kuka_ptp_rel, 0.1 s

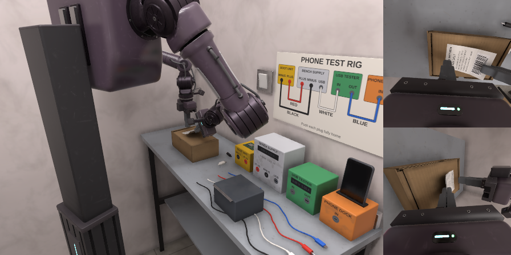R joints 20 29 -53 89 -32 -11 -64, 460 57 119, 29 76 -58, 20 54 82, 0. L joints 73 30 -102 80 -68 -11 -61, 493 148 116, 0 0 -100, -35 -94 0, 0. Torso joints 939. Base. Camera -369 -681 546, 69 64 -35, 67 -74 -5

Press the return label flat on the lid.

R: PTP_REL {A1 -0.23, A2 -0.18, A3 -0.24, A4 -0.88, A5 0.47, A6 0.60, A7 -0.67}
L: PTP_REL {A1 -0.73, A2 -0.81, A3 -0.26, A4 -1.07, A5 0.74, A6 -0.25, A7 -0.26}
